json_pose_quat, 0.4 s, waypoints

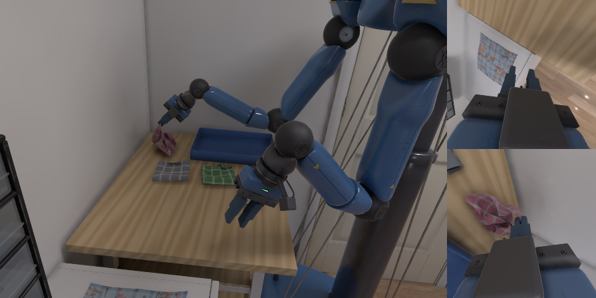R 696 -298 137, 67 -20 -71, 71 -9 70, 2. L 420 298 151, 43 0 -90, -89 -17 -43, 26. Base. Camera 480 828 583, -3 -90 -44, -100 0 6
{"right": {"position": [0.696, -0.298, 0.137], "rotation": [0.319, 0.707, 0.596, 0.207], "gripper": 0.002}, "left": {"position": [0.420, 0.298, 0.151], "rotation": [0.142, -0.745, 0.629, -0.171], "gripper": 0.026}, "base": [0.000, 0.000, 0.000]}

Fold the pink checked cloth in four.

{"right": {"position": [0.689, -0.299, 0.179], "rotation": [0.276, 0.696, 0.615, 0.245], "gripper": 0.003}, "left": {"position": [0.420, 0.299, 0.151]}}
